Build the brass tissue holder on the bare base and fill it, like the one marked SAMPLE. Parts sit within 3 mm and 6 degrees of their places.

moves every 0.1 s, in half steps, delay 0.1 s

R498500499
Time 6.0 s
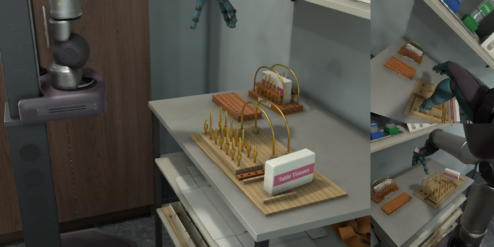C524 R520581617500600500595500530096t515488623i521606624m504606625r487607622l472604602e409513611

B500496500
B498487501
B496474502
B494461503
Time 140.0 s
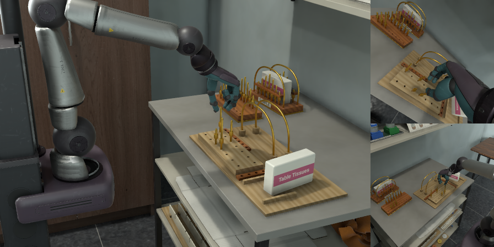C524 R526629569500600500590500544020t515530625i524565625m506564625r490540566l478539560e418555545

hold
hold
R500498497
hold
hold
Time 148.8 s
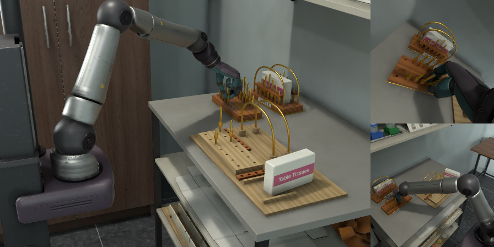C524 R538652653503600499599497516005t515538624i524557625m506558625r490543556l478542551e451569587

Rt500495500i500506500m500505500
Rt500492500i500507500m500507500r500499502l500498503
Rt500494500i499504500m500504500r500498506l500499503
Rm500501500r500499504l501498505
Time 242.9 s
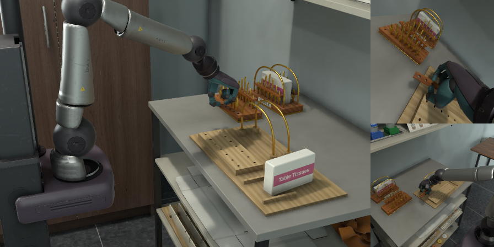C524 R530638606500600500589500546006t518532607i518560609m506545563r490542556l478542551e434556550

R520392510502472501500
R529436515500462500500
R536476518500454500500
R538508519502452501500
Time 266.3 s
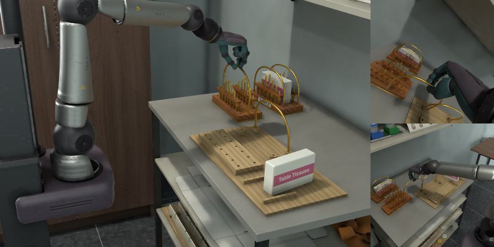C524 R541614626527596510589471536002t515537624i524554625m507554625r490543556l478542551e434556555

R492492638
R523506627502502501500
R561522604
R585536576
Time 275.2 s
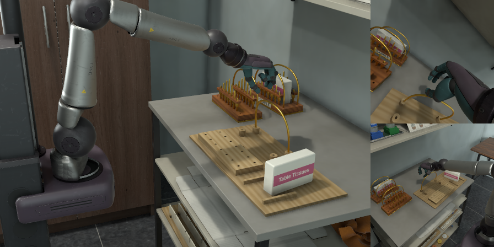C524 R560624592532594513587466536022t515528624i524565625m506565625r490540566l479539560e441557545

R504498417
R502498448500500497500
hold
hold
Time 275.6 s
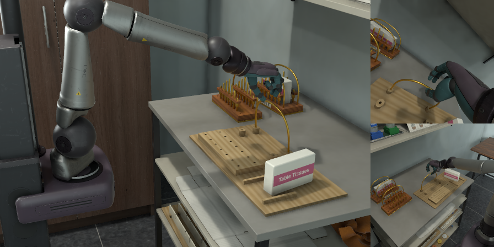C524 R561624580533593514586464535022t515528624i524565625m506565625r490540566l479539560e440556541

hold
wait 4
R497498500
hold
hold
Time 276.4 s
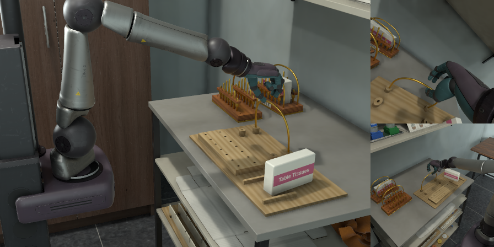C524 R561624579533593514586464536022t515528624i524565625m506565625r490540566l479539560e439556541

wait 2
R503508500
R506518502
R508528503
R509530505t500505500i500495500m500495500
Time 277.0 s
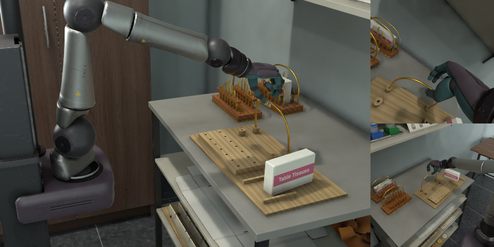C524 R561625579534593514586464536022t515528624i524565625m506565625r490540566l479539560e440557541

R506524502
R504514501t500505500i500495500m500495500
Rt499505500i500495500m500495500
Ri500495500m500495500
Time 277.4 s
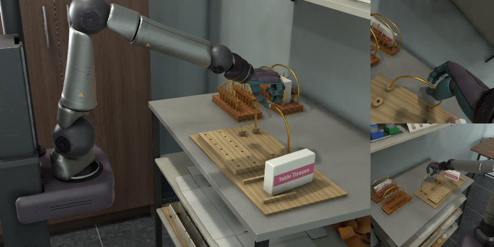C524 R563629579533593514586464536012t516533624i524560625m506560625r490540566l479539560e443557540

R498500499t500505500i500495500m500495500
Rt500505500i500495500m500494500
Rt500501500i500494500m500495500
Rt500504498i499498499m500498498
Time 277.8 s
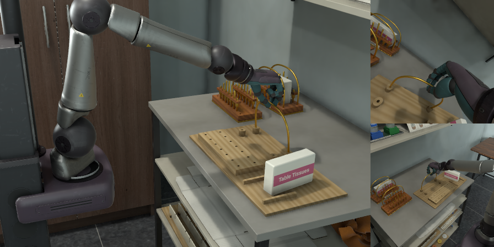C524 R563629579534593514586464536003t515537625i524555626m507555626r490540566l479539560e444557539

Rt501510496i498497498m499497497r500501498l500501498
Rt502514495i498497497m499497497r500500497l501500497
R500498500502500501500l501501497
R504494501499500504500i499494498m500495498r500500497l501501497
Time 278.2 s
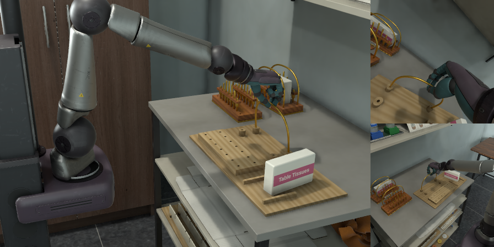C524 R563630579533593514586464536002t515538624i523555625m506555625r490540564l479539558e444558539

R510486503498500509500t501510497r500500497
R512466504494500511500l500500498
R511448506495500509500r500500497l500500498
R501440511
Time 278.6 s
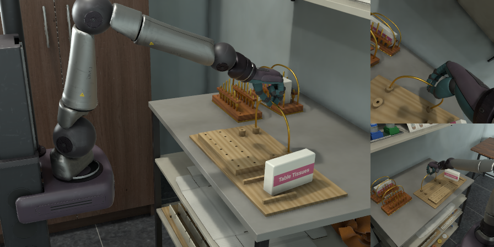C524 R564628580530595513587467536002t515538624i524554625m507554625r491540561l479540555e445558541

R491448521r500501497l500500498
R473466550499500502500
R456482580t501511496l500501498
R441494609r499501499
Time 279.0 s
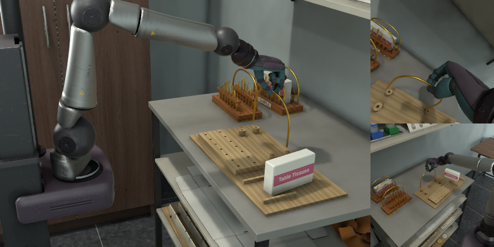C524 R564620583527595512588470536002t515538624i524554625m507554625r491541558l479540553e443557545

R431498624500502500500
R428500632
R427500636r500501499
R427498636
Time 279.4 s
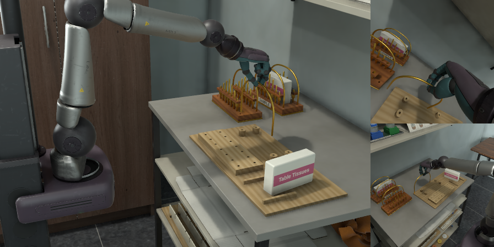C524 R554620601527596511589471536001t515538624i524554625m507554625r490542557l478541551e438556549

R426498637
R426500637
R427500636502502501500
R428498634
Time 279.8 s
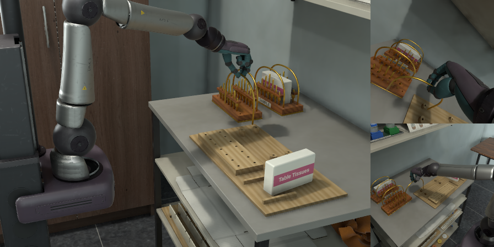C524 R543620623527596511589471536001t515538624i524554625m507554625r490542556l478541551e436556554

R433498628
R456498615501502498500
R486500596
R520504569
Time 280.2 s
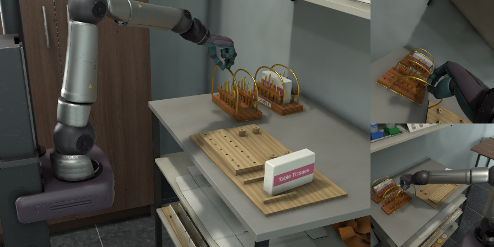C524 R533620643527596511589471535001t515538624i524554625m507554625r490542556l478541551e439557560

R541508545
R537510524
R523510510
hold
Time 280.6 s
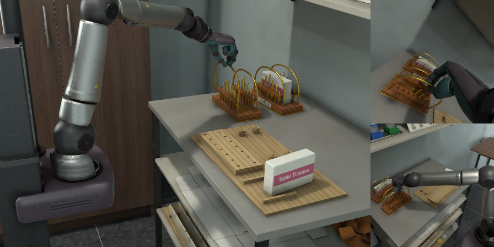C524 R537622653527596510589471534001t515538624i524554625m507554625r490542556l478541551e445560568

R501502498
hold
hold
hold
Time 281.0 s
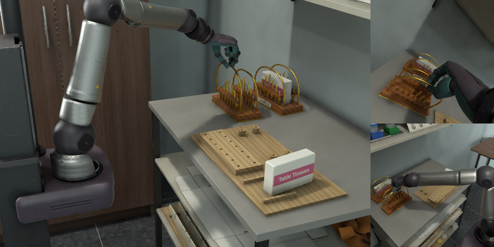C524 R538623653527596511589470535001t515538624i524554625m507554625r490542556l478541551e446560568

hold
R498498496
hold
hold
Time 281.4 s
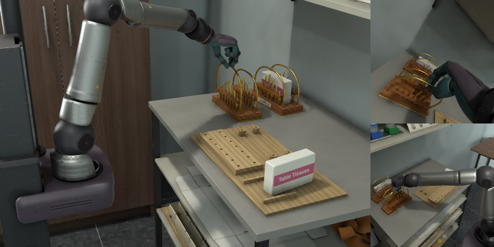C524 R538623653527596511589470535001t515538624i524554625m507554625r490542556l478541551e446560568

hold
Rt501510497m499494497r500501500
hold
hold
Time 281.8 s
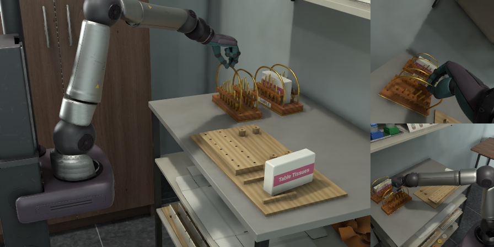C524 R538623653528596511589470535001t515538624i524554625m507554625r490542556l478541551e446560568

R498498499498502499500
R500500500496504499500
R500504500494504498500
R502506501
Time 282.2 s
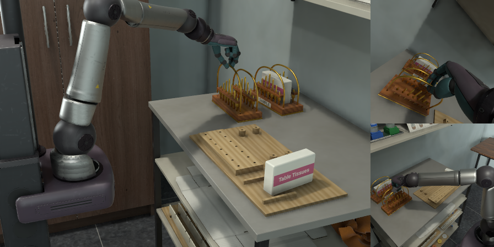C524 R538623653528596510589470534001t515537624i523554625m506554625r490543556l478541551e446560569

hold
hold
R498500499
hold
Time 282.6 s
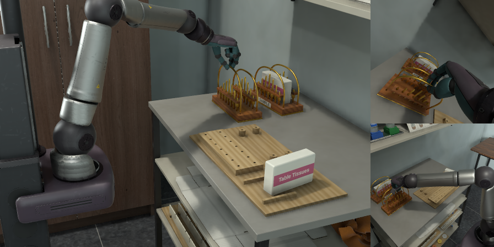C524 R538624654529596508589471534001t515537624i523554625m506554625r490543556l478541551e446561570

hold
hold
R498498496
hold
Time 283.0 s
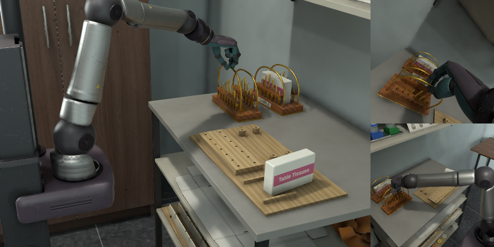C524 R538624654529596508589471534001t515537624i523554625m506554625r490543556l478541551e446561570

hold
hold
R498500496
R497504498500498500500
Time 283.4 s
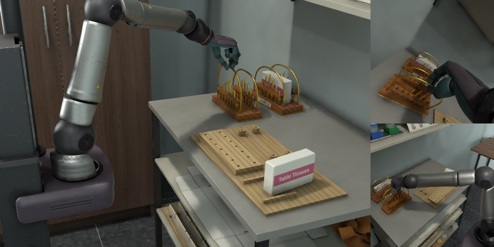C524 R538624654529596508589471534001t515537624i523554625m506554625r490543556l478541551e446561570

R497506498
R497506498
R498506496
hold
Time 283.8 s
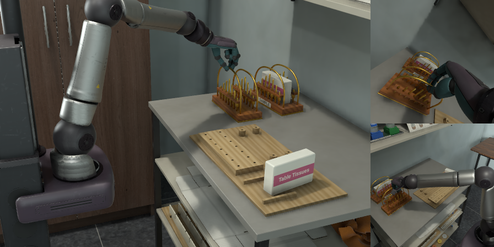C524 R538625654528596508589471534001t515537624i523554625m506554625r490543556l478541551e446561570

hold
R498500499
hold
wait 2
R501504498
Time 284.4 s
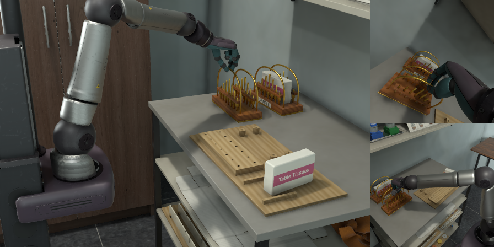C524 R538626654528596508589471535001t515537624i523554625m506554625r490543556l478541551e446561570

R504512498
R506518499
R504522498t500508497i499496498m500496498
R501516498t500503499i500499499m500499499
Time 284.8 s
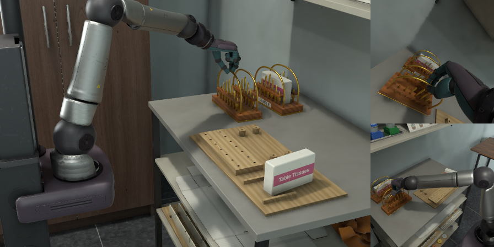C524 R539628654528596508589471535002t515537624i523554625m506554625r490543556l478541551e447561571

R500512497t500499500i500501500m500501500
Rt500497500i500503500m500503500
Rt500495500i500505500m500505500
Rt500491500i500510500m500510500r500499502l500500503
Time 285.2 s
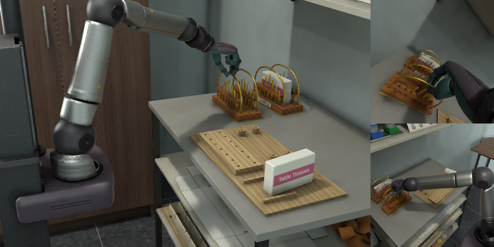C524 R539630654528596508589471535006t514535624i524556625m506556625r490543556l478541551e447562572

Rt501494500m500508500r500498506l500499503
Ri500505500r500499504l501498506
Rl500498504
Rr500500502l500500503
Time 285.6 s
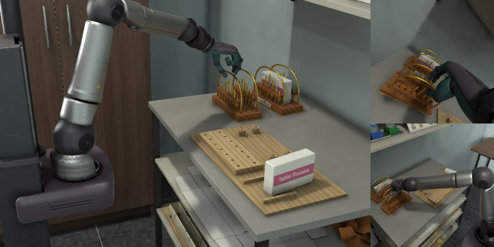C524 R539630654528596508589471535021t515528624i524565625m506565625r490541561l479540556e447562572

R500490497l500500502
R500474497
R501464488500502500500t500488500i500513500m500513500r500500502
R508466471499508502500t500485500i500515500m500515500l501500501
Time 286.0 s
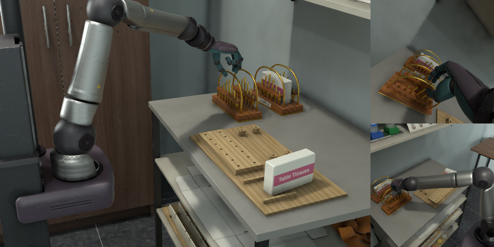C524 R539629654528596508589471534022t515528624i524565625m506565625r490541563l478539558e447561572

R515480441498518503500r500500502
R527494410495530506500
R537504381494538508500r500499501
R542510365493544509500r500499501
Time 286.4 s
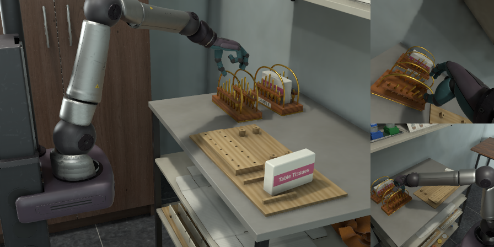C524 R542626645527596503593473526051t515514624i524580625m506580625r490541565l479539559e446560569

R544512359491546508500
R545512358491546508500
R546514356490546510500
R545514355490546510500
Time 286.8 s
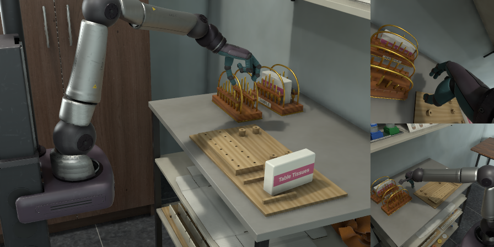C524 R549628623522597493598478504052t515513624i524580625m506580625r490540566l479539559e446560567

R545514355490546510500
R543514356491546508500e528508494
R546512356491546508500
R546512356491546508500
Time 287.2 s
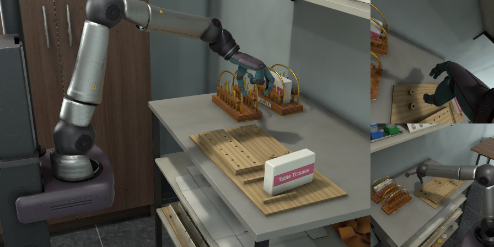C524 R556630600514598484597483480052t515513624i524580625m506580625r490540566l479539559e448560566

R546512356490546510500
R545514355490546510500
R545514355490546510500
R546514356491546508500
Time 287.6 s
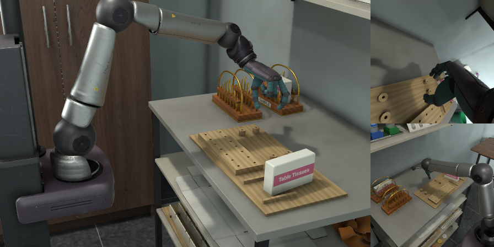C524 R563633578504597477590486458052t515513624i524580625m506580625r490540566l479539559e454562566

R547514354491546508500
R547514354491548508500
R546514353491546508500
R546516353491546508500
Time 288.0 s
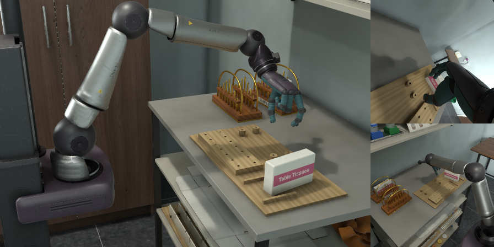C524 R570635555493596472577488437052t515513624i524580625m506580625r490540566l479539559e464567566

R543514361491544508500
R540514374491540508500
R530510399492532507500
R519506434495520504500
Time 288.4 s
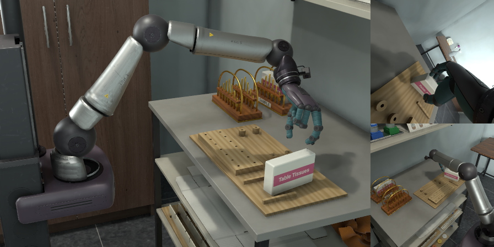C524 R577637534481594471561488421052t515513624i524580625m506580625r490540566l479539559e478575565

R510502465
hold
R499498494500502500500
hold
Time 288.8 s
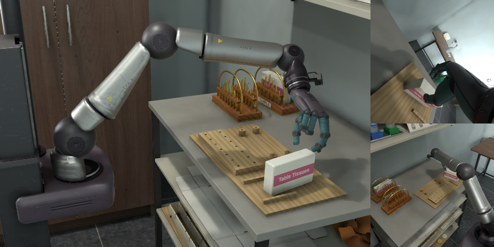C524 R578638528479593471556487418052t515513624i524580625m506580625r490540566l479539559e483580563

hold
R498500499
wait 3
R499500502
hold
hold
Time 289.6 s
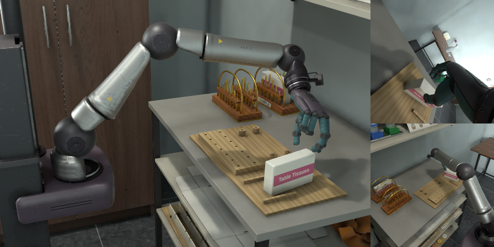C524 R578638528478593471555487418052t515513624i524580625m506580625r490540566l479539559e484580563

R499512502498500499500
R499528502
R499542502
R499544502e510508500
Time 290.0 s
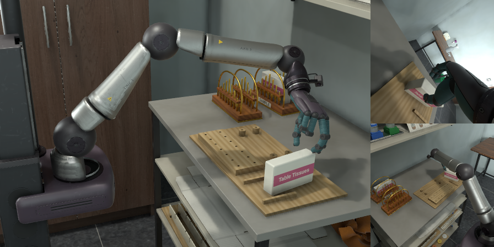C524 R579639528478593471555487418052t515513624i524580625m506580625r490540566l479539559e484580564

R499534502
R497522500
R498510499500500500500
hold
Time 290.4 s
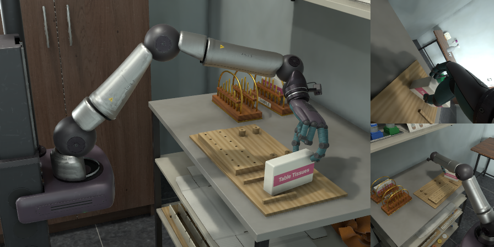C524 R579645529479593470555487418052t515513624i524580625m506580625r490540566l479539559e485581564

R498500499
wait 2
Rt500505500i500495500m500495500
R500500500
Rt500505500i500495500m500495500
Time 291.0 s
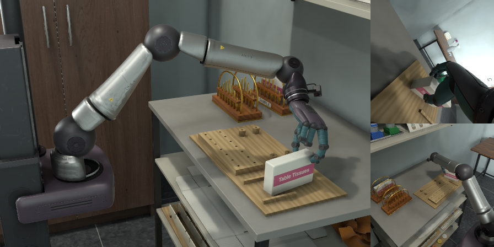C524 R579646529478593470555487418050t515514624i524579625m506579625r490540566l479539559e485581564

Rt500504500i500495500m500495500
Rt500504500i500496500m500495500
Rt500504500i500496500m500495500
Rt500504500i500496500m500495500
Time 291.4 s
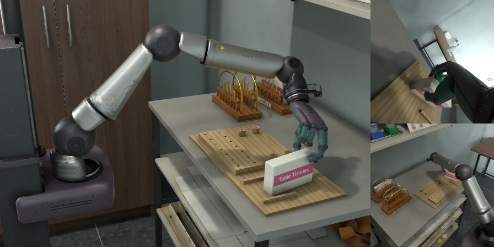C524 R579646529478593470555487418037t515520624i524572625m506572625r490540566l479539559e485582564

Rt500504500i500496500m500500501
Rt500499500i500495500m500501500
Rt500503500i500499500m500498499
R498496499t500508498i499497499m500495498r500500498l500500498
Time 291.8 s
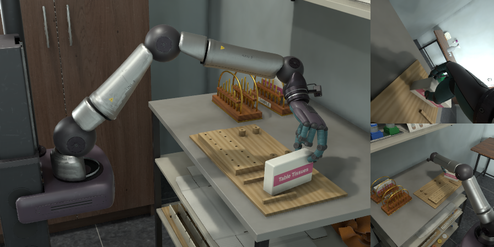C524 R579646529478593470555487418034t515521625i524569626m506571626r490540566l479539559e485582564

R498488499t501513497i499496498m500493498r500500497
R498472499l500500497
R498448499i500495499r500500497
R497432500r500500497l501501498
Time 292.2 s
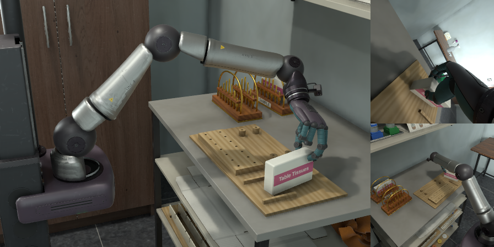C524 R579645529478593470555487418031t515523624i523569625m507569625r490540563l479539557e485581564

R497438500t500511498l501501498
R497456500r500500497l500501498
hold
R498490499r499501497l500500498
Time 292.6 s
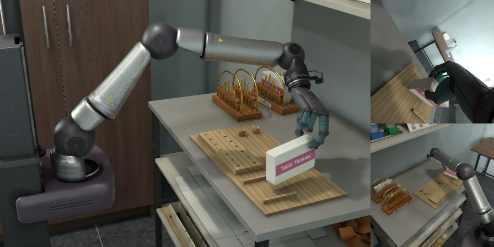C524 R579636529479593470555487418031t516523624i524569625m507569625r491540560l479540554e484580563

hold
Ri499495499l500501498
hold
Rr500501499
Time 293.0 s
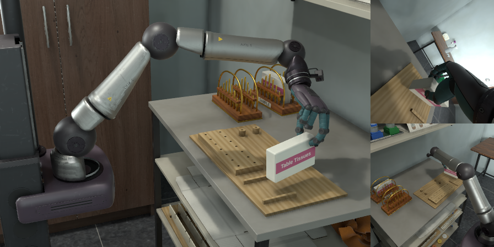C524 R579635529478593470555487418031t515523624i524569625m507569625r490541557l478541552e484580563

R499498502
R493496515498496499500
R486492537498490499500r500502499l500500499
R475484574497482498500
R463476606497474498500
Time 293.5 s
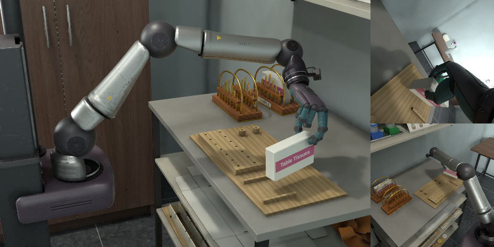C524 R578635532480593469557486419031t515523624i524569625m507569625r490543556l478542551e483579564

R458472629495468496500
R453470638495464496500
R453470641495464496500
R452470643497464498500
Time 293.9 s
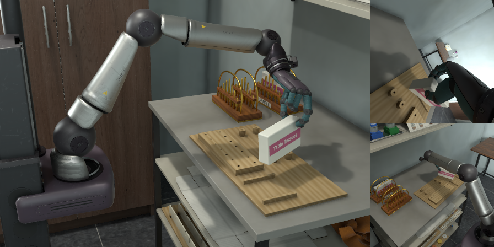C524 R572630551487592464570483430031t515523624i524569625m507569625r490543556l478541551e473573569

R452470643497464498500e442472516
R451470642498464496500
R452470640496464495500
R452470640496464495500
